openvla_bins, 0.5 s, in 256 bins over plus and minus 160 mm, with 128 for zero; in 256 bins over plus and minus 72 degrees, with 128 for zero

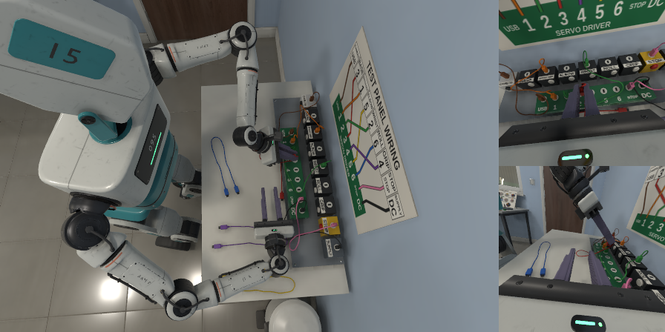R 72 92 976, -6 -86 51, 100 -6 3, 33. L 168 -39 1020, 70 21 68, 7 93 -35, 11. Base. Camera 1069, 1 -36 -93

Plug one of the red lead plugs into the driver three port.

128 128 128 128 128 128 66 144 156 155 128 128 128 0 128 128 128
